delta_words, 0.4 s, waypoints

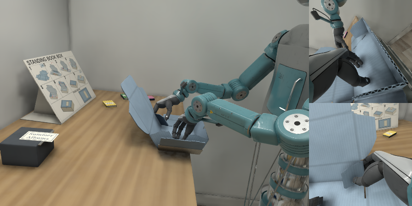R 61 404 967, -15 67 -73, -91 20 37, 30, tips 14 27 125, 21 72 126, 4 70 125. L 134 421 816, -24 97 -3, 19 2 -98, 47, tips 15 -16 125, 21 -78 125, 4 -77 125. Base. Camera 439, 3 32 95, 100 -8 0

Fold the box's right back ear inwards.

R left 6 down 1 near 4 tipleft 2 close 30t504535486i500476493m501487496 L right 1 down 13 near 3 tipright 1 close 2t502498500i501499500m500500500
